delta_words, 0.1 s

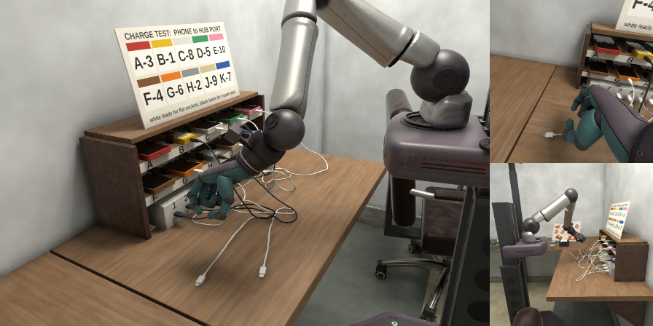R -99 366 632, -32 87 -38, -77 0 64, 9, tips 18 30 106, 18 64 108, 6 44 74, -10 41 66, -21 39 59. Base. Camera 479, -2 37 93, 100 5 0

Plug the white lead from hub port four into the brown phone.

R down 58 near 19 ccw 16 close 1t500500500i500500500m500500500r500500500l500500500 B500500500
